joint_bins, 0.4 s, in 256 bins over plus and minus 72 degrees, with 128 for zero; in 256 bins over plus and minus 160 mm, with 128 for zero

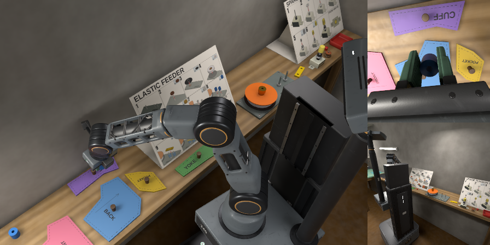R joints 44 16 103 -16 45 45, 386 -361 944, 7 -34 -94, -98 -20 0, 27. Torso joints 398. Base. Camera 531 348 1906, -37 -55 -75, -83 56 0

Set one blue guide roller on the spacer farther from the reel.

145 105 146 136 128 104 0 128 128 128 128
